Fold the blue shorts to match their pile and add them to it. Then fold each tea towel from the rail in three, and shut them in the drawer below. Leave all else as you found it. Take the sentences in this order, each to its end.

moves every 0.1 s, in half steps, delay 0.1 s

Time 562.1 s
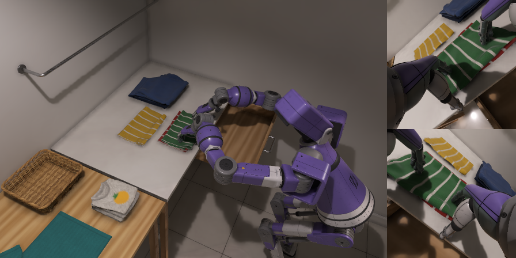C543 R530795575512599494405513529090t515494625i521599626m504599626r487600621e620757585 L512795538512599494583487446090t514506624i521401625m504401625r488401622e546750454

R510506516m499500500 L510504516m501500501
R513506518 L513504518
R515506521 L515504521
R517504523 L517504523
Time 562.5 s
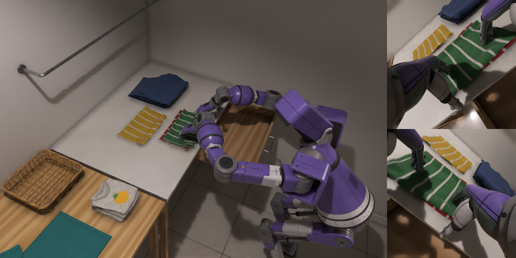C543 R533795579512599494405513529090t515494625i521599626m504600625r487600621e623757588 L515795542512599494583487446090t514506624i521401625m504401625r488401622e546750458

R517506523 L517506521
R517506523 L519504521
R517504521 L519504521
R519504523 L519504523
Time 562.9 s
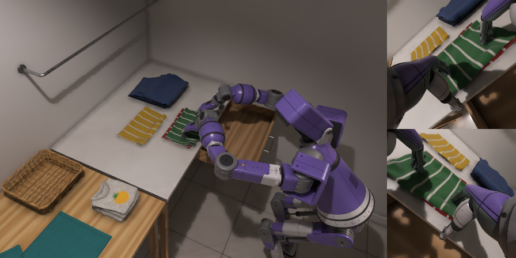C543 R535795583511599494405513529090t515494625i521599626m504600625r487600621e626758590 L518795545512599494583487446090t514506624i521401625m504401625r488401622e547750460

R519504521 L517504521
R519506521 L519504519m502500501
R517506519 L519504519
R519504519m499498501 L519504519
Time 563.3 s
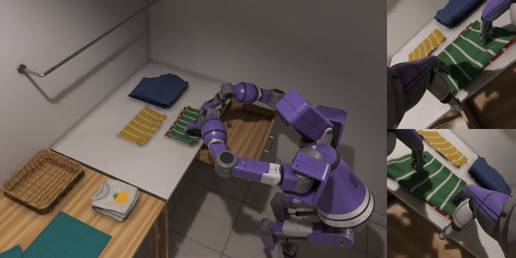C543 R539795587511599494405513529090t515494625i521599626m504600625r487600621e630758593 L522794550512599494583487446090t514506624i521401625m504400626r488401622e548750464

R519504519 L519504519
R519504519 L521504520
R521506521 L521504520m500501500
R521506520 L521504520
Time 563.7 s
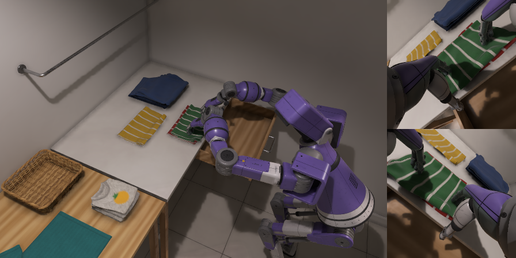C543 R543795591511599494405513529090t515494625i521599626m504600626r487600621e634759595 L525794553512599494583487446090t514506624i521401625m505400626r488401622e549750467

R523504520m500499500 L523504520
R523504520 L523504520
R523504520 L524504518
R524504516 L524502516
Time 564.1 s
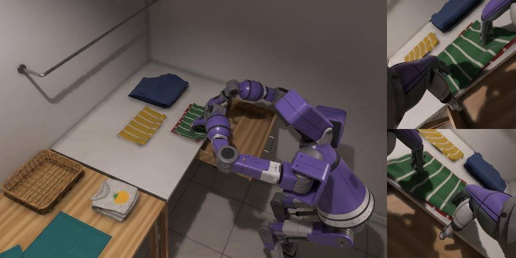C543 R548795594512599494405513529090t515494625i521599626m504600625r487600621e639759597 L530795557512599494583487446090t514506624i521401625m504401625r488401622e550750471

R524504514 L524502514
R524504512 L524504514
R524504512m499498501 L524504512
R523504510 L523502508
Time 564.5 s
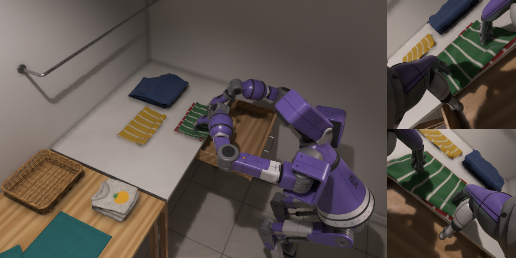C543 R553795597512599494405513529090t515494625i521599626m504600625r487600621e643759599 L535794560512599494583487446090t514506624i521401625m504400625r488401622e551750473

R521504505 L523502506
R524504502m500498500 L524502504
R526504502 L526502502
R526504500 L526502500
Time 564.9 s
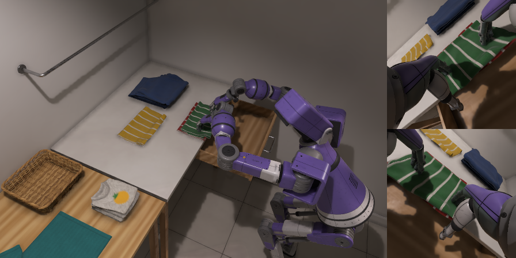C543 R557795597512599494405513529090t515494625i521599626m504599625r487600621e648760601 L539794560512599494583487446090t514506624i521401625m504400625r488401622e551751474

R525502498m500498500 L525502498
R525502496 L525502496
R525502496 L523502495
R521502495 L519502495
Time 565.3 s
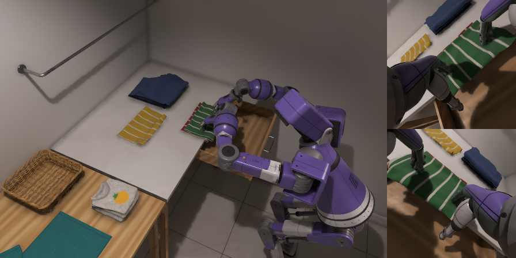C543 R562795597512599494405513529090t515494625i521599626m504599625r487600621e652760603 L545794560512599494583487445090t514506624i521401625m504400625r488401622e551751473

R515502496 L515502496m500502500
R510502498 L511502496
R507502497 L507502497
R504502499
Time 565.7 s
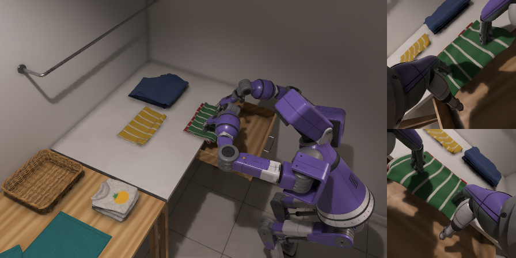C543 R565795596512599494405513529090t515494625i521599626m504599625r487600621e655760603 L547794559512599494583487445090t514506624i521401625m504401625r488401622e551751473

Rm500499501
hold
hold
hold
Lm499501500
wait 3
Rm501499500
Lm500501501
hold
Rm500499500e503476505
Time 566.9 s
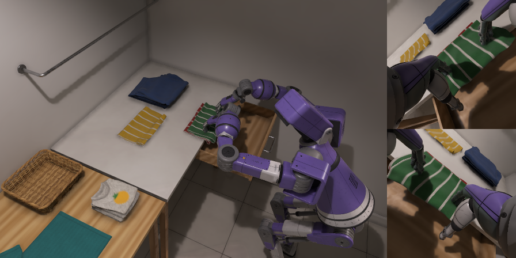C543 R565794596512599494405513529090t515494625i521599626m504599625r487600621e655760603 L547794559512599494583486445090t514506624i521401625m504401625r488401622e551751473

Re507460507
Re507454507
Re505454505
R500502500e504458503
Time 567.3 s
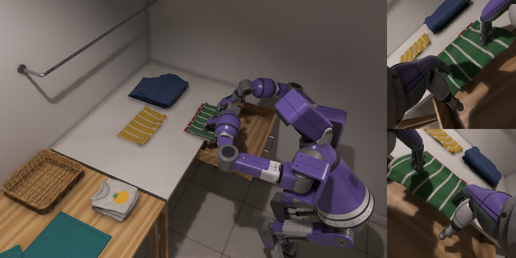C543 R565795596512599494405513529090t515494625i521599626m504599625r487600621e656754604 L547794559512599494583487445090t514506624i521401625m504401626r488401622e551751473

Re502460500
Re500462500
Lm500500499
hold
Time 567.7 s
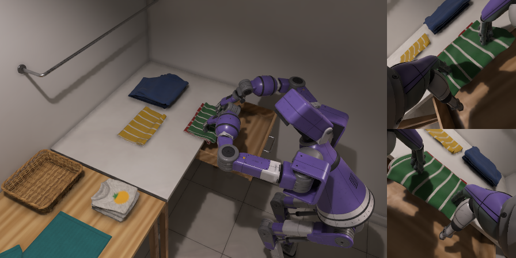C543 R565795596512599494405513529090t515494625i521599626m504599625r487600621e657744605 L547795559512599494583487445090t514506624i521401625m504401625r488401622e550752473

hold
Rm500500501 Lm500500501
hold
hold
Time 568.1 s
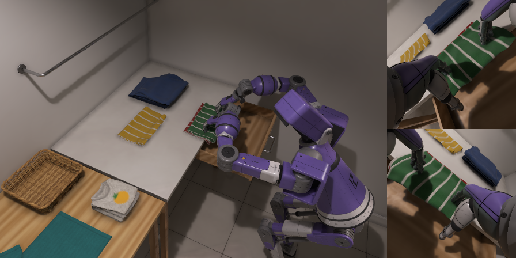C543 R565795596512599494405513529090t515494625i521599626m504599625r487600621e657744605 L547794559512599494583486445090t514506624i521401625m504400625r488401622e550752473

R502506500503500507500 L502504500505498509500
R502510498508498515500r500499500e526504504 L506508499508498515500m500501500
R505510497509498520500t500504501i500497501m500499500r500494500 L507510497509500520500
R507512497509500520500t500501500i500499500m500500499r500499500 L507512497509500520500
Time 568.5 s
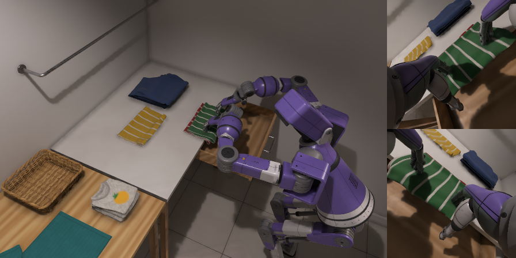C543 R565796596503600499404503529089t515495625i521599626m504599626r487598621e661745605 L548795559503600499584497445090t514506624i521401625m504401625r488401622e550752471

R506514499509500520500t500503500i500498500r500496500 L506512499509500520500
R504512499511500520500t500499499i500500499r500503500 L504510499509500520500t501499500
R505510497511500522500r500502500 L505512497509500520500m500501500
R505510497509500522500m500500501 L505512497509500522500
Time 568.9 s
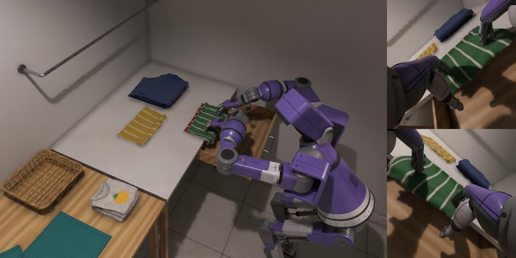C543 R566798596490599505405489529087t515497625i521598625m504599625r487598621e666747606 L548798558490599505583511446089t515505624i521401625m504401625r488401622e550753470

R504510499509500522500t500499500 L504512499511500522500
R502510498509500520500m500499501 L504512501511500520500i500501500m500501500r500501500
R502512498509500520500 L502512498509500520500e500508502
R502512500509500520500e518518499 L502510498509500520500e500506502
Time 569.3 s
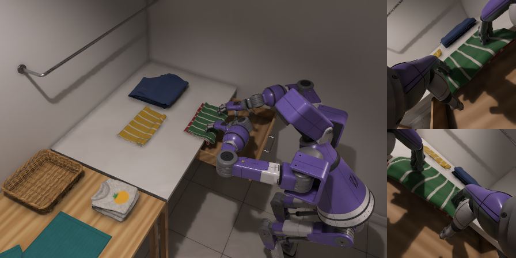C543 R566800596473595513408470527088t515495624i521598625m504599626r487599621e673753606 L548800558473595513580530448088t515505624i521402625m504402625r488401622e550757469

R502512500509500520500m500499500e518516499 L502510500509500520500e501510504
R500510500511500522500t500501500r500499500e516520499 L500512500509500520500t500499500e504512503
R498512500511500522500 L500514500509500522500
R498512500509500522500 L498512502509500522500
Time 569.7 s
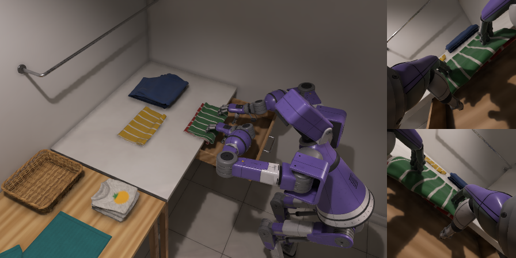C543 R565802596459589520414455525087t515496624i521598625m504598626r487598621e676757606 L548802558459589520574545450087t515504624i521402625m504402625r488401622e550759470

R498512502509500520500 L498510502509500520500
R498510502511500520500i500499501 L498510500509500520500i499501500m500501500r500501500
R498512502511500520500 L498512500511500522500
R498512502509500522500i500499500 L498512502511500522500
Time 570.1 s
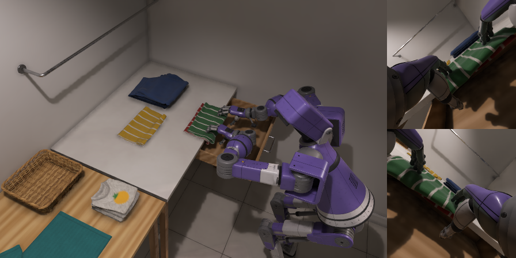C543 R565804596448581525421443521087t515496624i521598625m504598626r487598621e678761605 L547804559448582525567557453086t515504624i521402625m504402625r488402622e551762471

R496512501509500522500 L497512504509500520500e506512511
R496510501511500522500i500499500m500499500 L495510503509500520500t500499500i500501500e506510511
R496510501511500520500 L496510501509500522500i501501500e508512511
R495510503509500520500 L496510501509500520500e508514511
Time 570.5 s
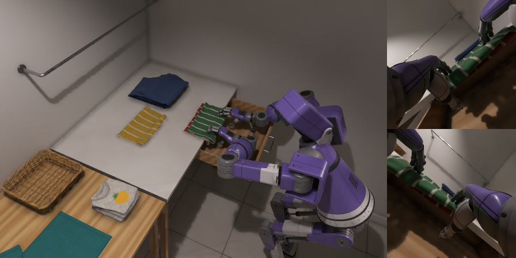C543 R563805597436570530431430517086t515496624i521597625m504597626r487598621e679767604 L546805560436571531557570458085t515503624i521403625m504403625r488402622e552765473

L498506502506500513500
R498502500501500504500
hold
R500502500
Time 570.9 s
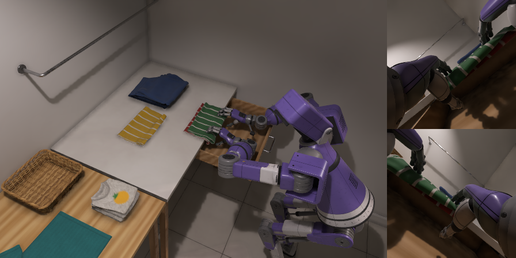C543 R563806597431564533436424515086t515496624i521597625m504597626r487598621e679771603 L545806560431564533551576460085t515503624i521403625m504403625r488402622e554767474

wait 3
Ri499499500
hold
hold
R495496503i500499500 Li499500500
R491490505
R489488506
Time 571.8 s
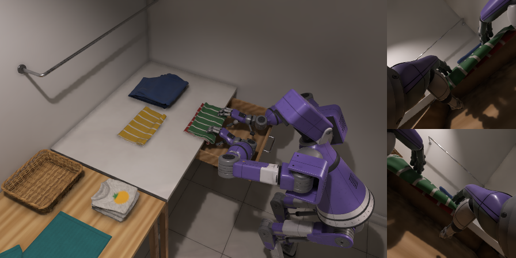C543 R562806597431564533436424515085t515496624i520596625m504597626r487598621e679771603 L545806560431564533552576460085t515503624i521403625m504403625r488402622e554767474

R489490506i501501500m500501500
R485494506 Li501500500
R483496507i500502500r500501500
R480498509i500501500
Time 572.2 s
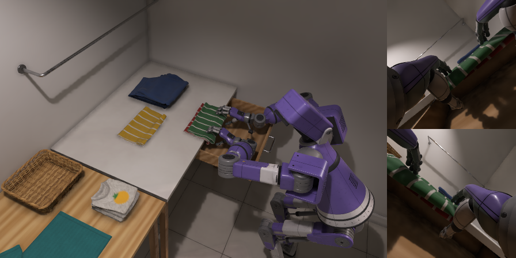C543 R559804599431564533436424515086t515496624i521597625m504598626r487598621e677771603 L545806560431564533552576460085t515503624i521403625m504403625r488402622e554767474

R480498509
R482498509e484496501
R483496507t500499500
R481496507
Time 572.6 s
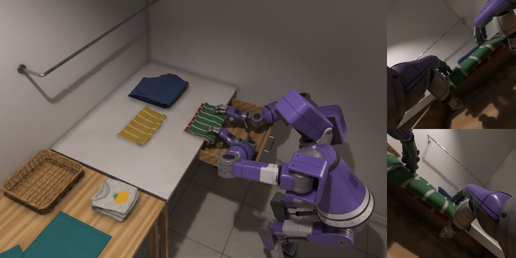C543 R555803601431564533436424515087t515496624i521598625m504598626r487599621e673770603 L545806560431564533552576460085t515503624i521403625m504403625r488402622e554767474

R483498507t500502500i500498500m500498500r500497500
R491496505t500505501m500499500
R500494500t500513501i500493501m500497500r500495500
R504492499t500503500i500497500m500496500
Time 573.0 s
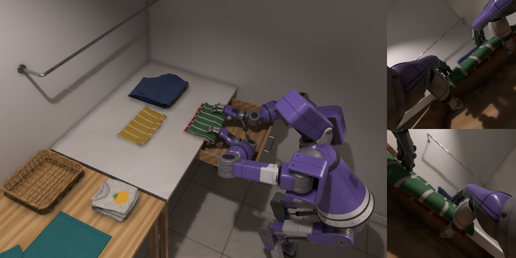C543 R553803602431564533436424515084t515498625i521596625m504597626r487596621e671771603 L545806560431564533552576460085t515503624i521403625m504403625r488402622e554767474

R504494499t500505500i500496500m500498499r500496500
R504494499t501516499i500490500m500494499r500495500
R504494499t500501500i500497500m500496500r500495500
R504492499t500498499i500498499m500495500
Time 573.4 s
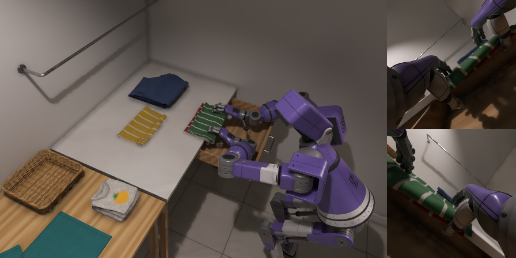C543 R553801601431564533436424515061t515512625i521586626m504591625r487590621e673770603 L545806560431564533552576460085t515503624i521403625m504403625r488402622e554767474

R502494498t500504499i500497499m500496500r500493500
R502494498t501518498i500490500m500494500
R504494499t500501500i500496500
R504494499t499500500i500498500m500499500r500497500
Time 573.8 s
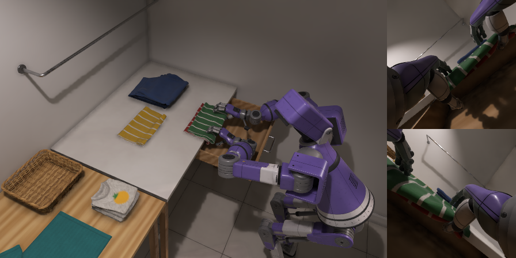C543 R554800601431564533436424515049t516519624i521581625m504585625r487583621e673769603 L545806560431564533552576460085t515503624i521403625m504403625r488402622e554767474

R504496499t499496500i500499500m500498500r500497500
R504496499t500499500m500495500r500497500
R504496499t500498500i500495500r500495500
R504496499m500495500
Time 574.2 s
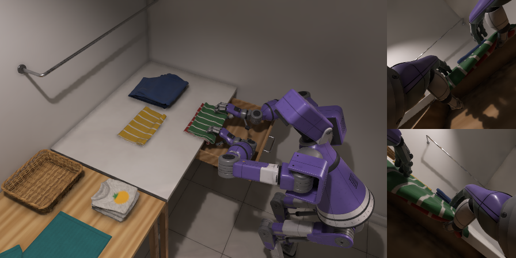C543 R555799601431564533436424515051t515515624i521579625m504582625r487580621e674769604 L545806560431564533552576460085t515503624i521403625m504403625r488402622e554767474

R504498499i500495500m500495500r500495500
R504498499m500495500
R505496497i500495500m500495500r500495500
Rm500495500
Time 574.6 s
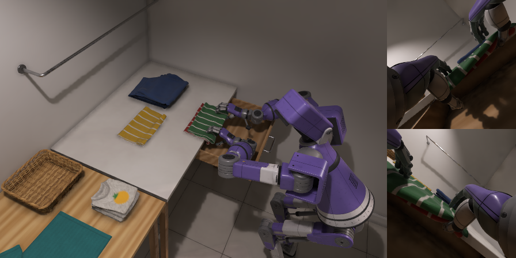C543 R556798600431564533436424515046t515513624i521574625m504575625r487574621e675768604 L545806560431564533552576460085t515503624i521403625m504403625r488402622e554767474

R502496498t500506500m500499500r500495500
Rt501519497i500492498m500496499r500496500
Rt500505500i500499500m500499500r500501500
Rt500503500i500502500r500502500
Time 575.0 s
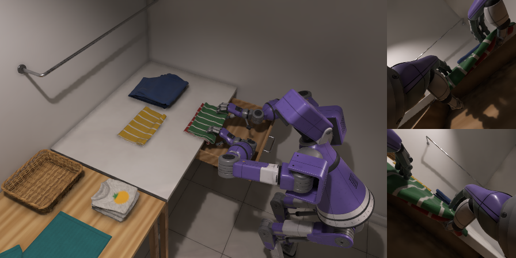C543 R557798600431564533436424515029t515524623i521566624m504570625r487568621e675768604 L545806560431564533552576460085t515503624i521403625m504403625r488402622e554767474

Rt500507500i500496500m500497500r500496500
Rt500500501i500502500m499500500r500501500
Rr500499500
Ri500504501r500503500
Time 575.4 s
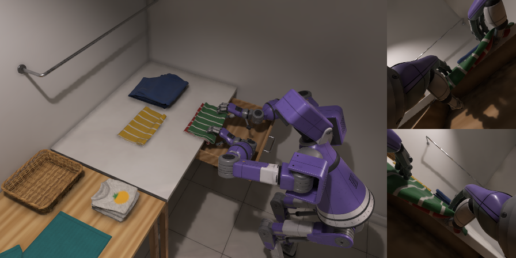C543 R556798600431564533436424515025t515527624i521566625m504569625r487568621e675768604 L545806560431564533552576460085t515503624i521403625m504403625r488402622e554767474

Rm500501500
hold
Rt500503500i500497500m500497500r500498500
R502502498t500507499i500497499m500499500r500494500
Rt500504500i500497500m500498501r500498500
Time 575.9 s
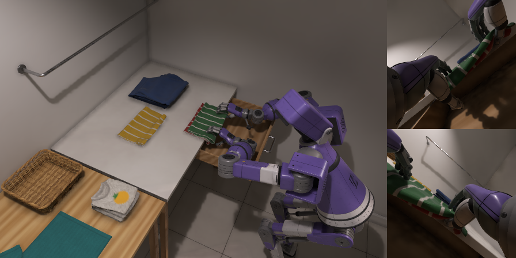C543 R557798600431564533436424515028t515526625i521568625m504569625r487568621e675768604 L545806560431564533552576460085t515503624i521403625m504403625r488402622e554767474

R504502499t500503499i500498500m500499500r500495500
Rt501510497i500494499m500497499r500496500
R502502498t500502500i500498500m500497500r500498500
R502502498t500501501i500496500m500495500r500496500
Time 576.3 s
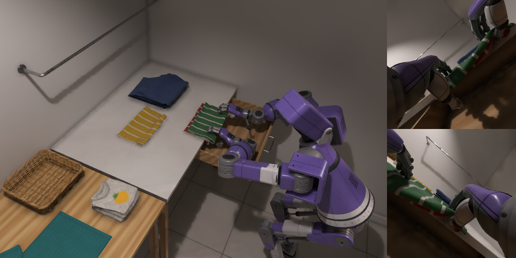C543 R557798600431564533436424515018t516533623i521564625m504567625r487564622e676768604 L545806560431564533552576460085t515503624i521403625m504403625r488402622e554767474

R504502499t499499502i500497501
R504502499t500503500i500496500m500495500r500495500
R502502498t500505500i500495500m500495500r500496500
R502502498t500505500i500494500m500495500r500495500
